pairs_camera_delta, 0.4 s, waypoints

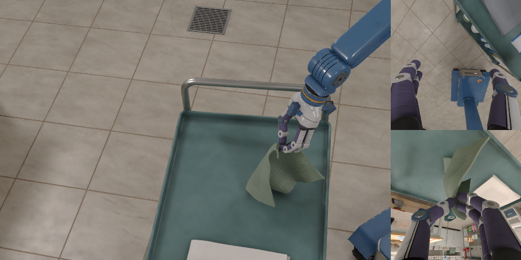R 217 33 1569, -32 71 63, 40 70 -59, 1, tips 0 -9 143, 12 10 145, -12 8 145. L 452 433 1469, 8 64 77, -52 -63 57, 126, tips 0 75 145, 12 -74 147, -12 -74 147. Camera 2261, -7 -64 -77

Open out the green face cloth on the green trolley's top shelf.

R: position x=-11 y=+8 z=-64 rotation rx=-0.2 ry=+0.0 rz=+7.4 grip=-1 thumb thumb_x=+0 thumb_y=+7 thumb_z=-4 index index_x=+0 index_y=-8 index_z=-3 middle middle_x=+0 middle_y=-6 middle_z=-2 | L: position x=+0 y=+0 z=+0 rotation rx=+0.0 ry=-0.1 rz=+0.1
